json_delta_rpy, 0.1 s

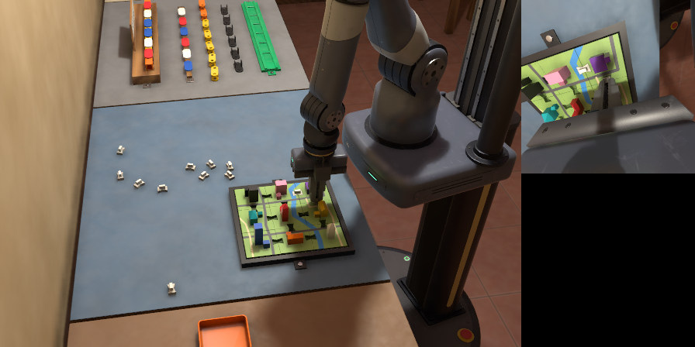R 292 53 888, 0 0 -100, -98 21 0, 5. Base. Camera 753 916 1768, -27 -71 -64, -93 36 -1

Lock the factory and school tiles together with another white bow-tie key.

{"arm": {"position": {"x": -0.3, "y": 0.4, "z": -0.8}, "grip": 0.00}}
